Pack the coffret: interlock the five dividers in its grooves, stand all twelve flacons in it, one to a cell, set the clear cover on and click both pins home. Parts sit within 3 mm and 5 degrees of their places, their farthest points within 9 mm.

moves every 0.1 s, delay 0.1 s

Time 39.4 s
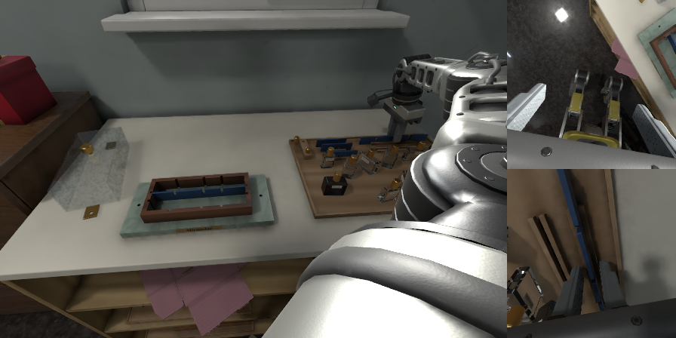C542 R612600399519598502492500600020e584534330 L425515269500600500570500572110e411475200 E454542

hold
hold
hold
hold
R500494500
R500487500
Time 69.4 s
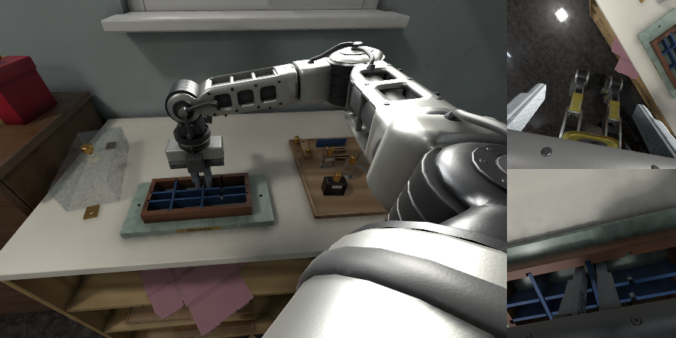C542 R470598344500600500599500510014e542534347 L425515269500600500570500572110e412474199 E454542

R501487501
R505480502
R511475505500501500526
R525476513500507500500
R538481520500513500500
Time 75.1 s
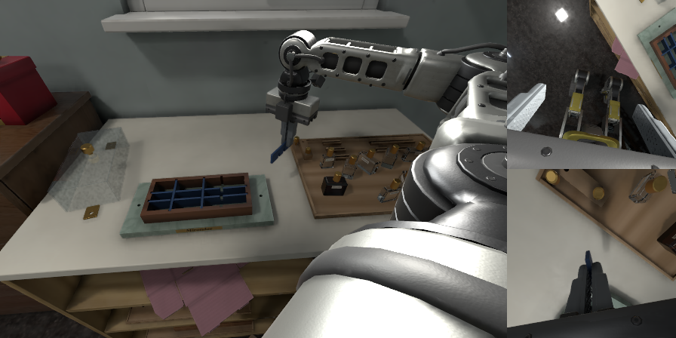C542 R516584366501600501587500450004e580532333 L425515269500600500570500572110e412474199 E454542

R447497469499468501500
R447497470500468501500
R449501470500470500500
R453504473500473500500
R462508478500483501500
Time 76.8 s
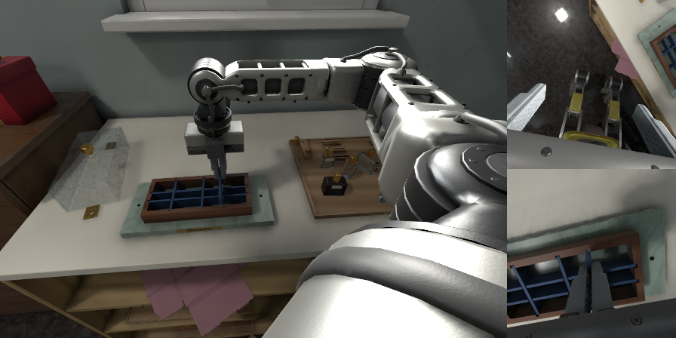C542 R481590344499600500600500510004e553536345 L425515269500600500570500572110e412474199 E454542

R501502501
R500502501
R499502501
R498502500
R499502499
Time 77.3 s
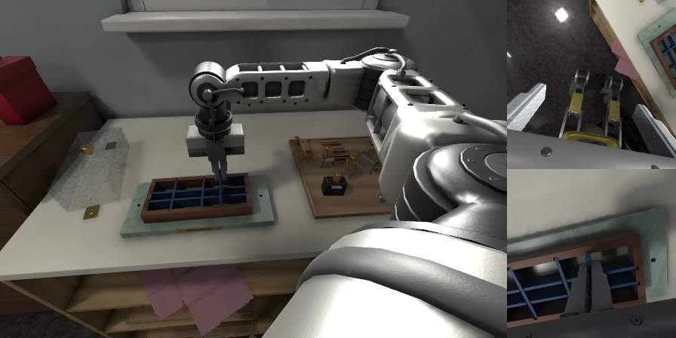C542 R481591345500600500600500510004e553536345 L425515269500600500570500572110e412474199 E454542

R500502499
R501503499
R501503500
R500504500
R500505500
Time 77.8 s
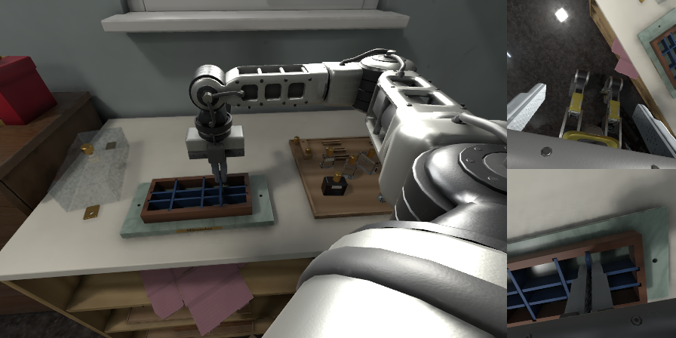C542 R481593345499600500600501510004e553536345 L425515269500600500570500572110e412474199 E454542

R500506500
R500506500
R500506500
R500506500e500499500
R500507500e500499500
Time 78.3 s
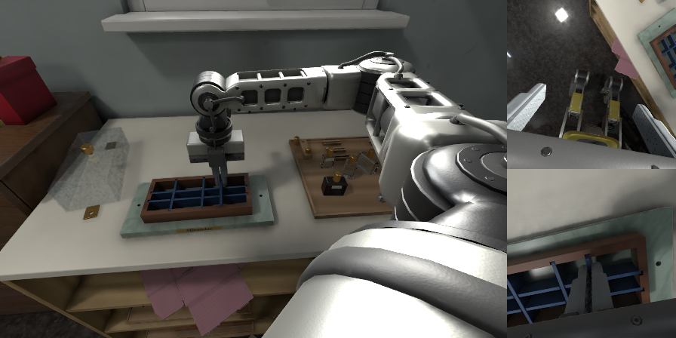C542 R481595345499600500600500510004e553537345 L425515269500600500570500572110e412474199 E454542

R500507500e500501500
R500507500e500503500
R500506500e500502500
R500506500e499501500
R500508500
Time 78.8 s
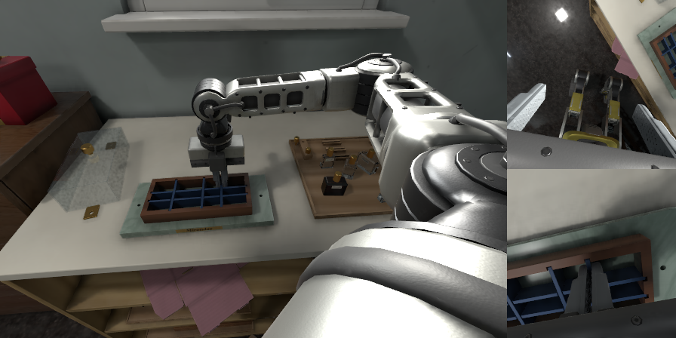C542 R481598345499600499600501510004e553537345 L425515269500600500570500572110e412474199 E454542

R500510500
hold
hold
R500506500
R500502500501500500510
R500501500
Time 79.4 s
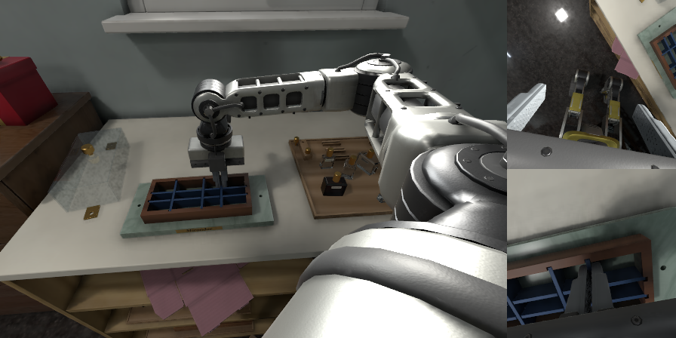C542 R481598345500600500600500510006e553537345 L425515269500600500570500572110e411474199 E454542

hold
R500499500500500500500
hold
R500494500
R501488500
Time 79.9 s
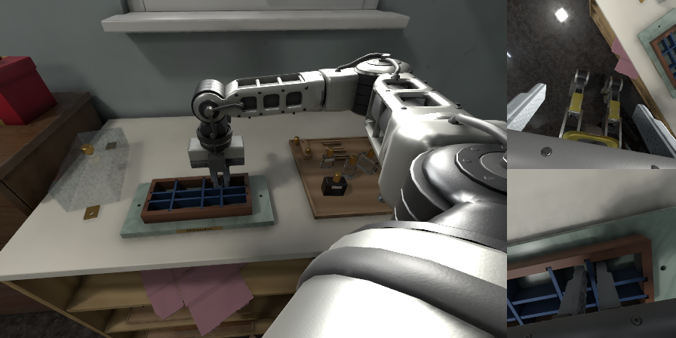C542 R481598345500600500600500510014e553537345 L425515269500600500570500572110e412474199 E454542

R505479500
R511473501500500500520
R527472501500501500500
R542476501500502500500
R553482500500503500500
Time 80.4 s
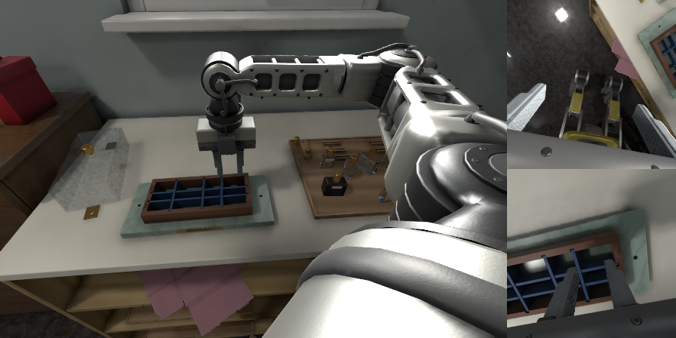C542 R494584345499600500600500508034e564533341 L425515269500600500570500572110e412474199 E454542

R557487501500504500500
R560490501500504499500
R561492501500504499500
R561494500500504499500
R559495501500504500500e542501455
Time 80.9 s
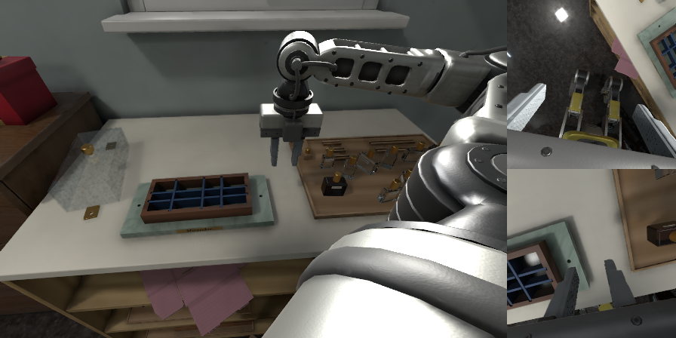C542 R527579345500600501600500501034e592530322 L425515269500600500570500572110e412474199 E454542

R554497501499504500500
R548499500499503500500
R540502500500502499500
R530505501
R518507501
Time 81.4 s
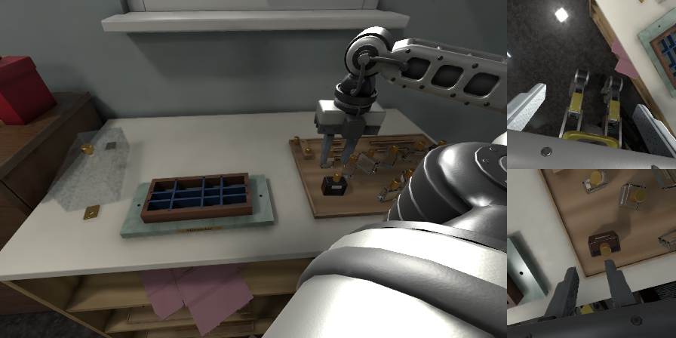C542 R547579345500600500600500497034e605531302 L425515269500600500570500572110e412474199 E454542

R508507501
R503505500
hold
R500500500
hold
R500501500
R501507501
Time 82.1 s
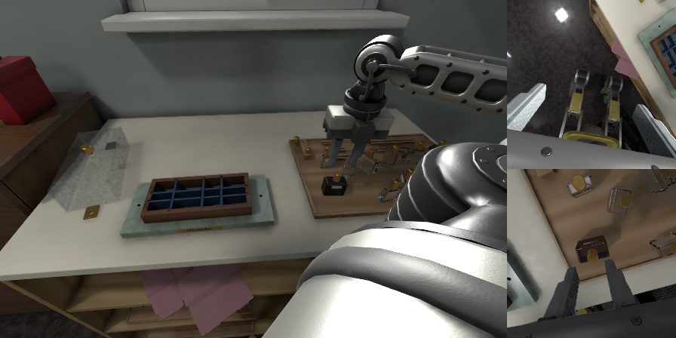C542 R549581345500600500600500497034e606530300 L425515269500600500570500572110e412474199 E454542

R501513502500499500500
R501519502e501503500
R501522501
R501519501
R500514500
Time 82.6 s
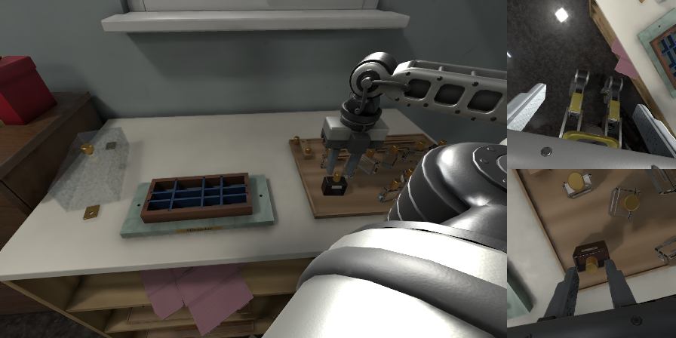C542 R550590346500600500600500497034e605531300 L425515269500600500570500572110e412474199 E454542

R500508500
R500503500
R500501500
R500500500500500500466
hold
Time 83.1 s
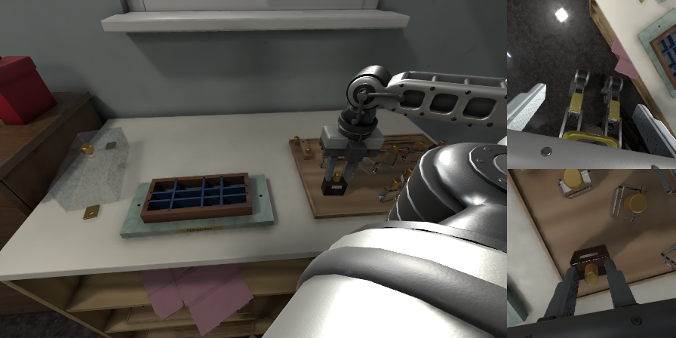C542 R550593346500600500600500497016e605530301 L425515269500600500570500572110e412474199 E454542

R500500500
hold
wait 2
R500494500
R498487500
R491477500
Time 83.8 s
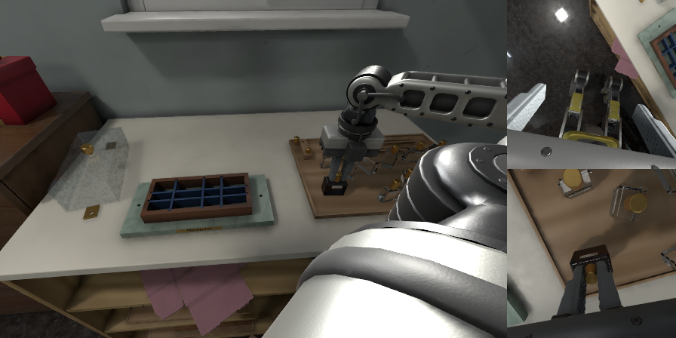C542 R550590346500600500600500497015e605530300 L425515269500600500570500572110e412474199 E454542

R480471499
R463472500500499500500
R449476500500497500500
R440482500500496500500
R437487500500496500500
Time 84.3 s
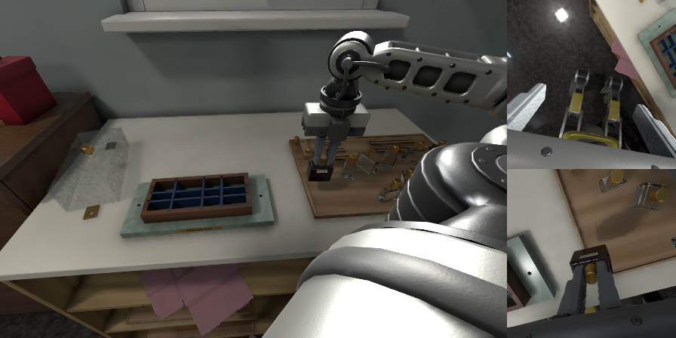C542 R532578346500600500600500500015e595530318 L425515269500600500570500572110e412474199 E454542

R437490500500495500500
R437492499500495500500
R441495499500496501500e448498535 Le500500499
R447500500500496501500e453497526
R458505500
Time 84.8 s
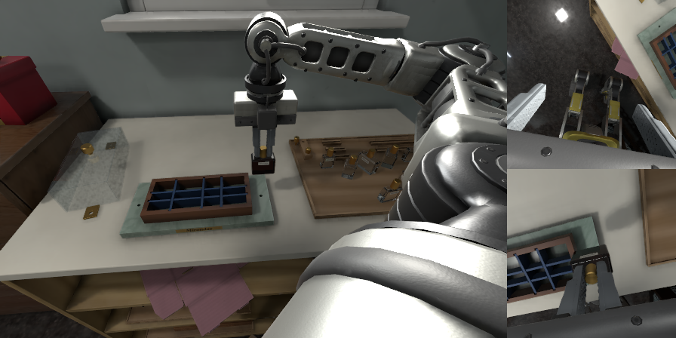C542 R500574346500600500600500508015e568530340 L425515269500600500570500572110e412474199 E454542

R469510500
R483510500
R493509500
R498505500
hold
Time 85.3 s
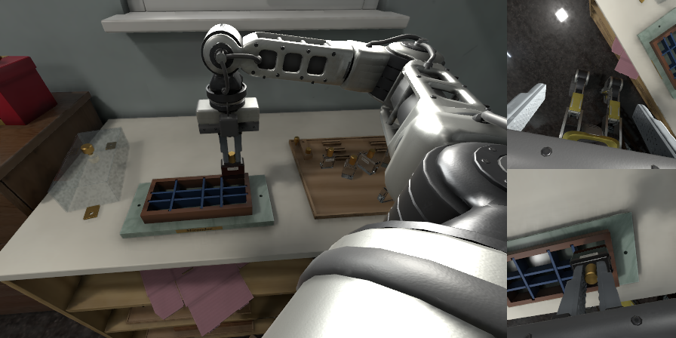C542 R488579346500600500600500510015e560532343 L425515269500600500570500572110e412474199 E454542

hold
hold
R501506500
R501512499500501500500
R501515499
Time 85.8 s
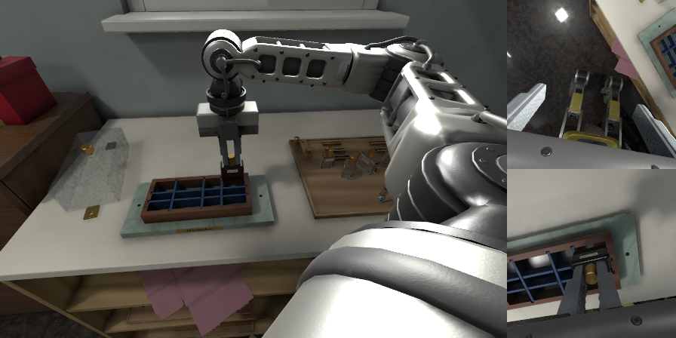C542 R488582346500600500600500509015e560532343 L425515269500600500570500572110e412474199 E454542

R500514500
R500514500
R500514500
R500513500
R500510500
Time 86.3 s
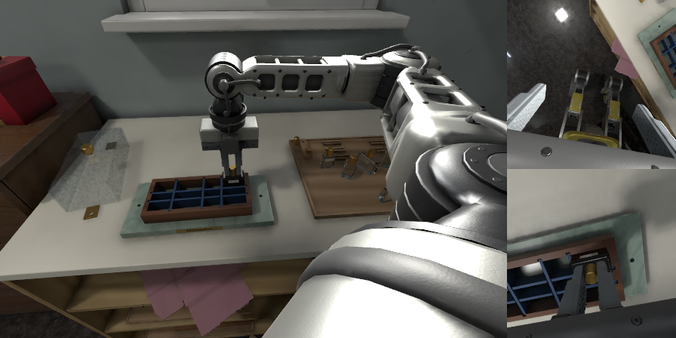C542 R488590346500600500600500509015e560535343 L425515269500600500570500572110e412474199 E454542

R500505500
hold
R500501500
hold
R500501500500500500513
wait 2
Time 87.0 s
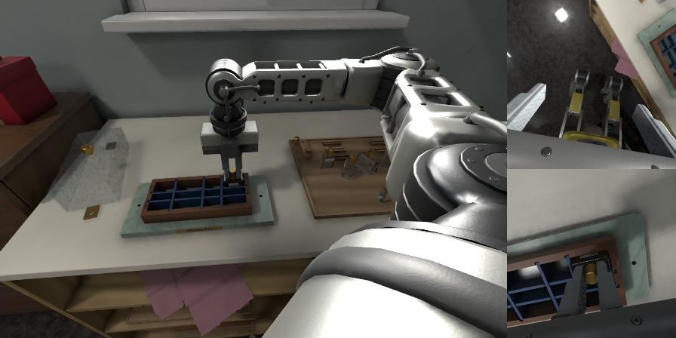C542 R488591346500600500600500509028e560535343 L425515269500600500570500572110e412474199 E454542

hold
R500499500
R500494500
R501488500
R503479501
R508473503500500500506
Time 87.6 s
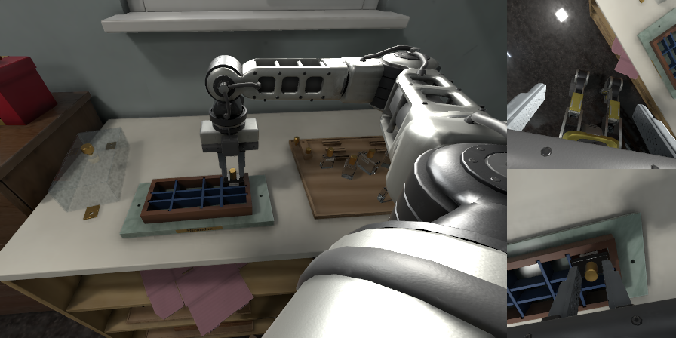C542 R489586346500600500600500509028e561534343 L425515269500600500570500572110e412474199 E454542

R521474508
R535479514
R548487519
R555493521500499500500
R558498522
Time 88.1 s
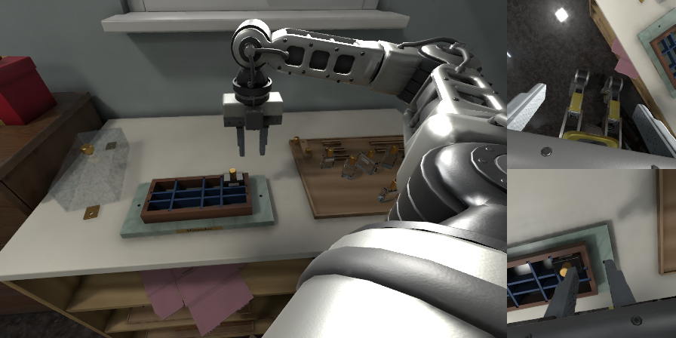C542 R508576354500600500600500509034e577531334 L425515269500600500570500572110e412474199 E454542

R558500522500498500500
R558501522
R558502522500499499500e527500474
R553504521500499499500e522502477
R547505518e516502482
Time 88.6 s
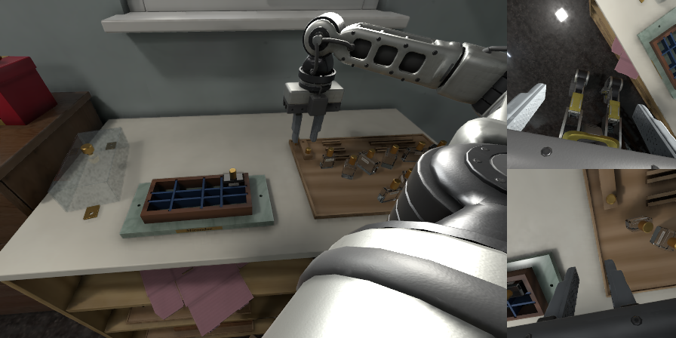C542 R536576364500600500599500511034e594530319 L425515269500600500570500572110e412474199 E454542

R537507514e511501486
R528509511
R517510507
R508508503
R502505501
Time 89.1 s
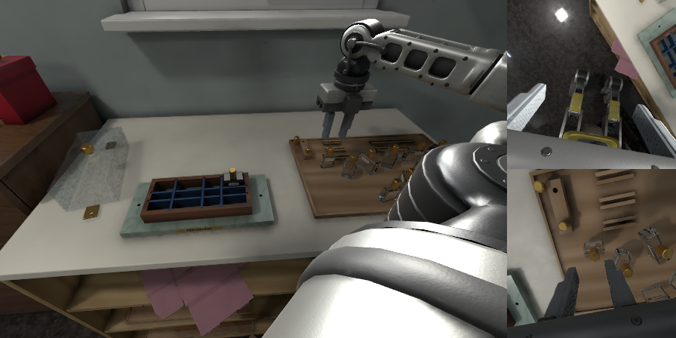C542 R552581370500600500599500512034e598531315 L425515269500600500570500572110e412474199 E454542

hold
hold
hold
R500506500
R500514500
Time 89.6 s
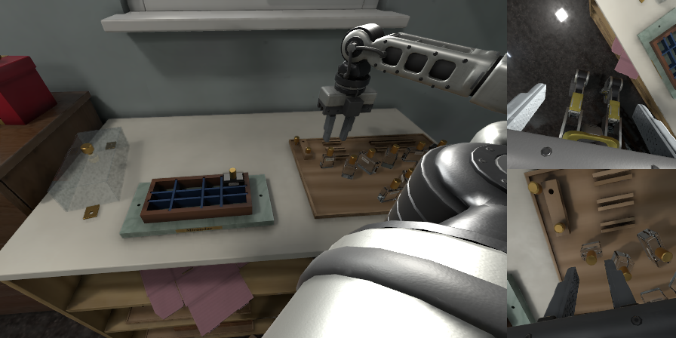C542 R552582370500600500599500512034e598531315 L425515269500600500570500572110e412474199 E454542

R500520500500501500500
R500522500
R501519500
R500513500
R500508500
